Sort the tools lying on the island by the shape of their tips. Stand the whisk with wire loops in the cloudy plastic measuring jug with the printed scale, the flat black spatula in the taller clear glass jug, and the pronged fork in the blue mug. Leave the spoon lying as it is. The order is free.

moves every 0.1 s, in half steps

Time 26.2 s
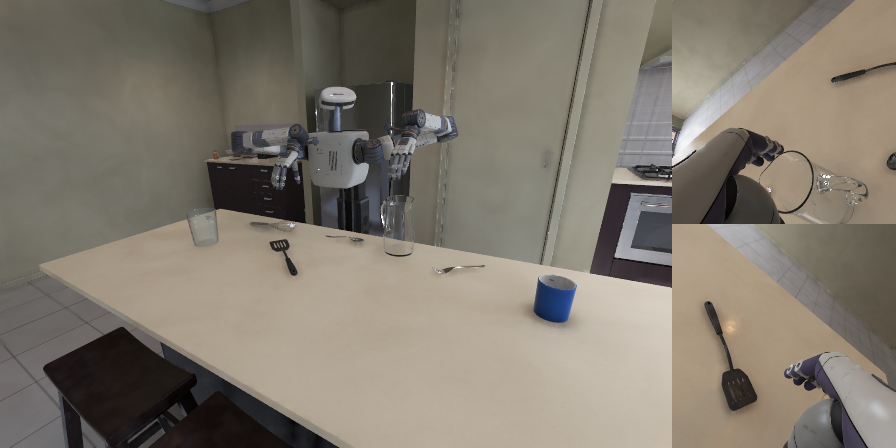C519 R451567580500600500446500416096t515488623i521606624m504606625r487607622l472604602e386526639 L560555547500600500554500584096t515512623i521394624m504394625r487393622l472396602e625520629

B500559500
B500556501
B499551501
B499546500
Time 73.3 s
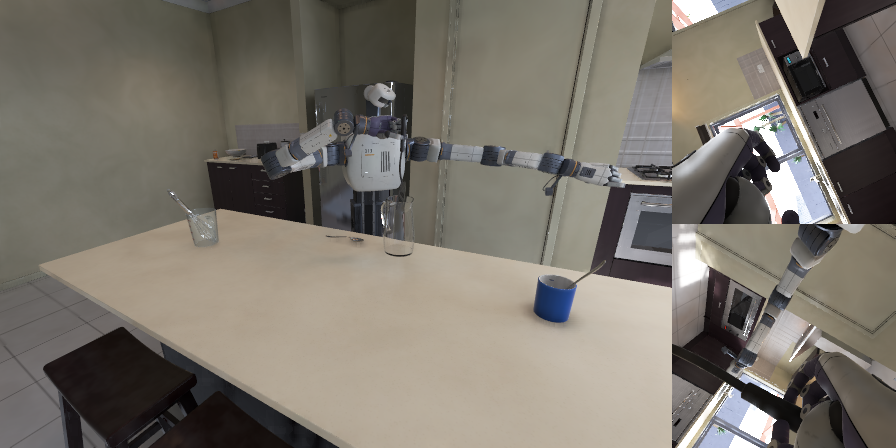C519 R560522531584521450551501586007t518531606i518562607m506545562r490543556l478542551e440544560 L751569536593531520479501598026t516482607i516425608m506457574r490460566l478461559e684552630

R506604496501498503500e489550511 L500500500
R511602493504500506500e498540506
R521604491508500514500e510532495
R528596487509500516500e519518488
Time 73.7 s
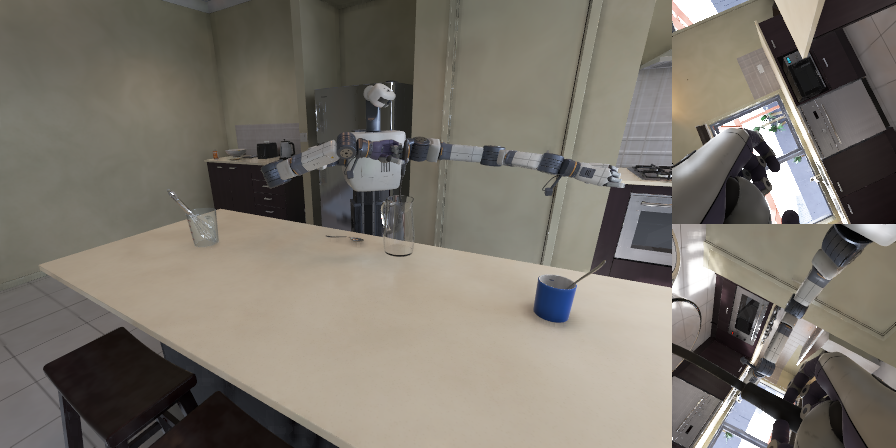C519 R562543530583526450551501586007t518531606i518562607m506545562r490543556l478542551e440553561 L751569536593531520479501598026t516482607i516425608m506457574r490460566l478461559e684552630

R529588485509500516500
R524578488509500516500
R514554490507500511500
R510538495504500508500
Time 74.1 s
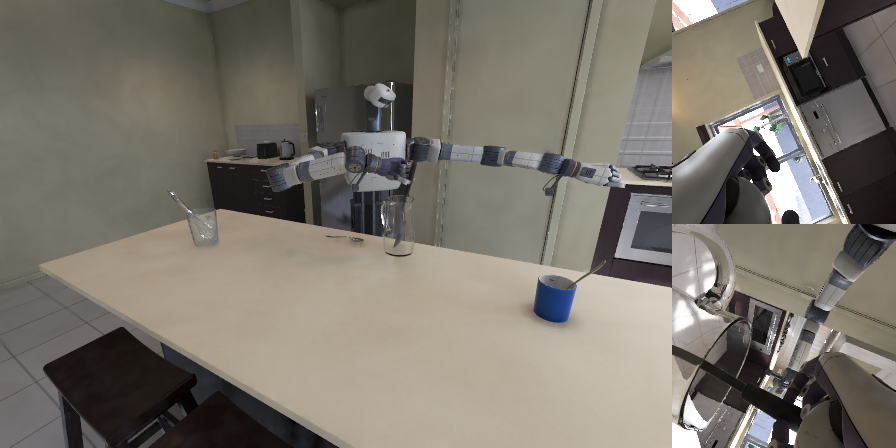C519 R567559527580537453551501586007t518531606i518562607m506545562r490543556l478542551e444556558 L751569536593531520479501598026t516482607i516425608m506457574r490460566l478461559e684552630

R504518495
hold
hold
hold
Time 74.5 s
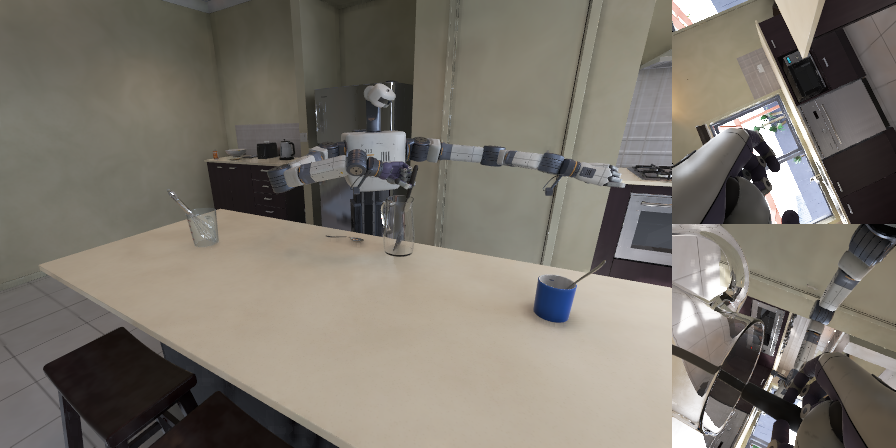C519 R567562526579538452551502586007t518531606i518562607m506545562r490543556l478542551e445556558 L751569536593531520479501598026t516482607i516425608m506457574r490460566l478461559e684552630

hold
R499498502t502516492i503482490
Rt501506498i501493498
R497498501t500499500i500501500
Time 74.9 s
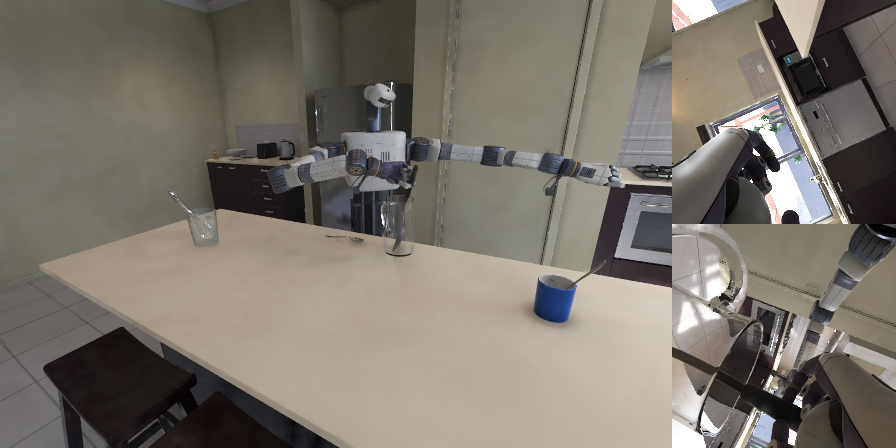C519 R567562527579538452551502586008t518531606i519562608m506545562r490543556l478542551e445556558 L751569536593531520479501598026t516482607i516425608m506457574r490460566l478461559e684552630

R497498501t500496501i499502499
R497498503t499495501i499504499
R494496504t497485501i498516499m500499505r500498504l501498502
R483490511t495479509i497521507m500498507r500499504l501498505
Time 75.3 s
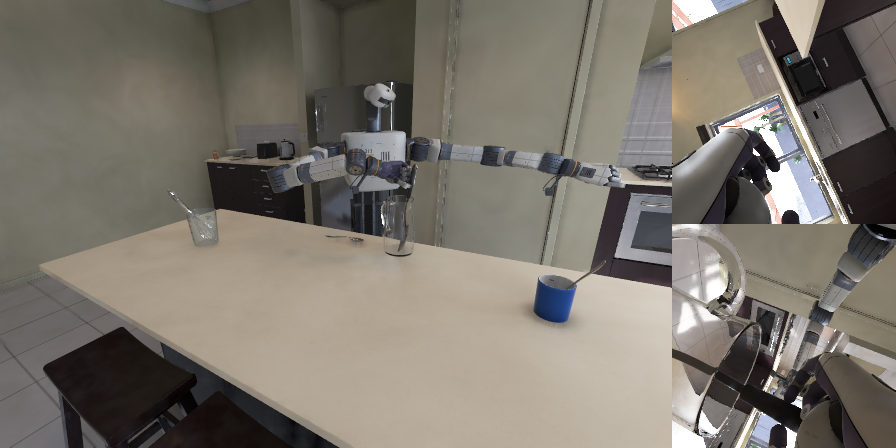C519 R567561527579538452551502586014t518526607i518566608m506545563r490543556l478542551e444556559 L751569536593531520479501598026t516482607i516425608m506457574r490460566l478461559e684552630

R470478517t497485508i498514508m500499508r500498507l500499504e470482517
R452456527t499493505i499506506m500500506r500500504l500499503
R440432535t499499501i500501502m500500505r500500503l500500502
R436418540r500500502
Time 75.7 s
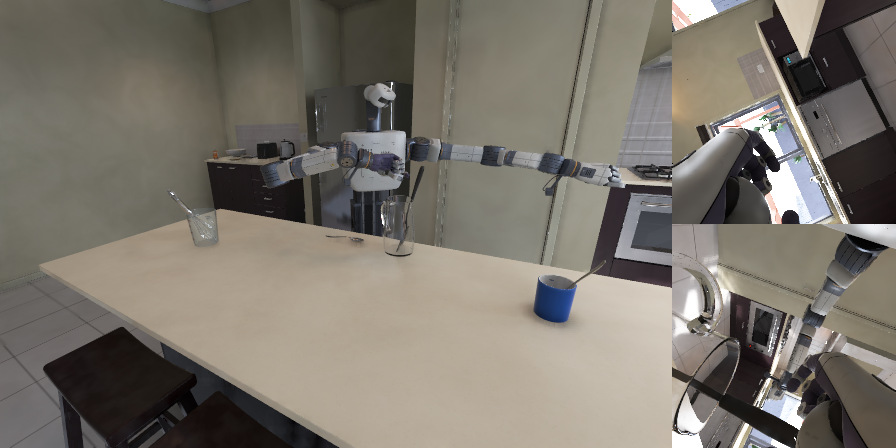C519 R558553532579538452551502586040t514509615i515584616m506544573r490541563l478539556e437552563 L751569536593531520479501598026t516482607i516425608m506457574r490460566l478461559e684552630

R439410537t501500500r500500502l500500502e455460534
R442410534r500500502e465460530
R446410531t501500500r500500502l500500502e468460529
R451414529r500499501e476466525
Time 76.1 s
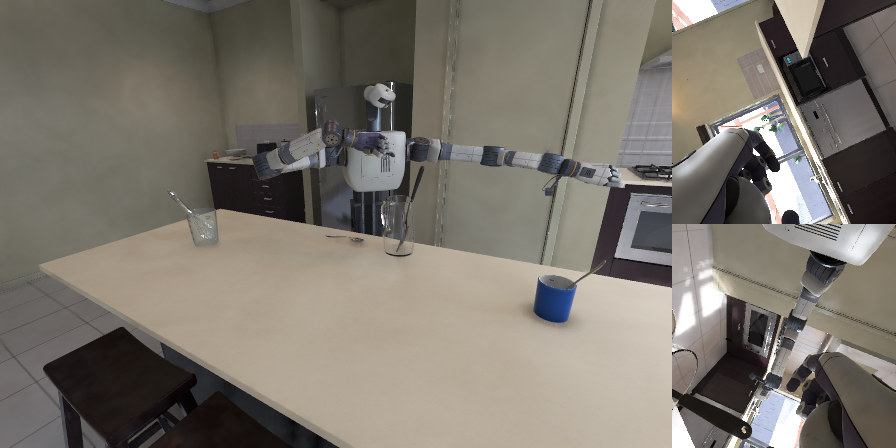C519 R546535539579538452551502586040t515509615i515585616m506543574r490541565l478539558e428544570 L751569536593531520479501598026t516482607i516425608m506457574r490460566l478461559e684552630

R456418526r500499501l501500501e482468521
R464436521e486480516
R474452514e492486510
R486474508e496492505
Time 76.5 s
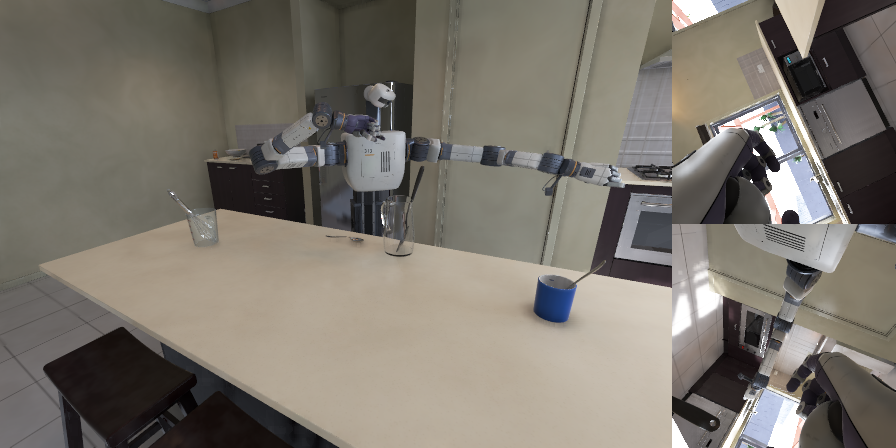C519 R538521544579538452551502586040t515509615i515585616m506543574r490540566l479539559e425539574 L751569536593531520479501598026t516482607i516425608m506457574r490460566l478461559e684552630

Re499494502
hold
hold
hold
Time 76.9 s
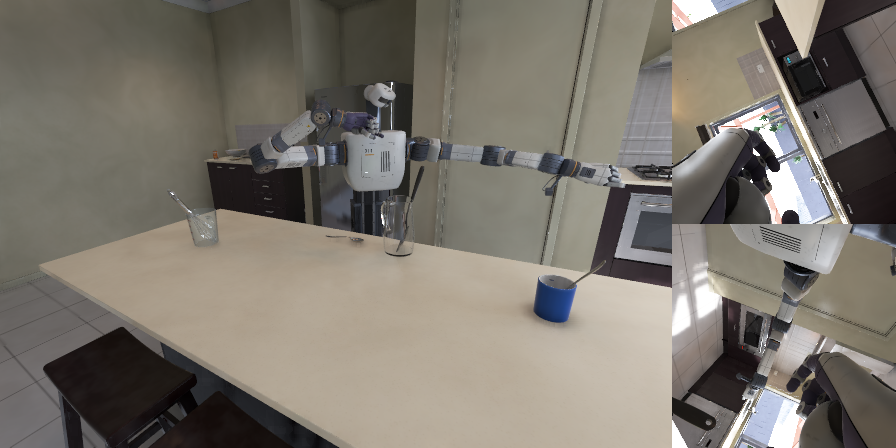C519 R538520544579538452551502586040t515509615i515585616m506543574r490540566l479539559e425538574 L751569536593531520479501598026t516482607i516425608m506457574r490460566l478461559e684552630

hold
hold
hold
hold
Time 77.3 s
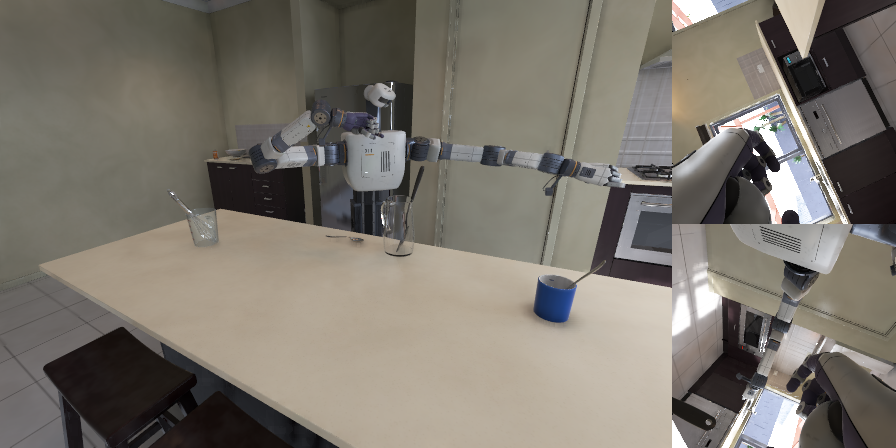C519 R538520544579538452551502586040t515509615i515584616m506543574r490540566l479539559e425538574 L751569536593531520479501598026t516482607i516425608m506457574r490460566l478461559e684552630

hold
hold
hold
hold
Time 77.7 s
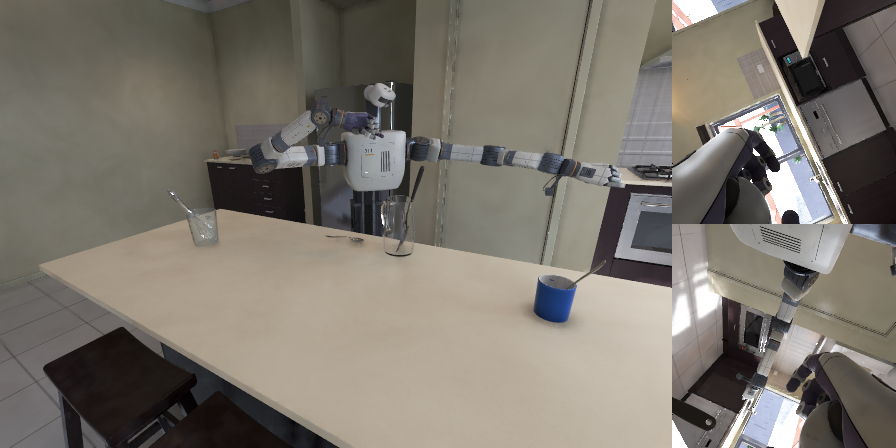C519 R538520544579538452551502586040t515509615i515585616m506543574r490540566l479539559e425538574 L751569536593531520479501598026t516482607i516425608m506457574r490460566l478461559e684552630

done
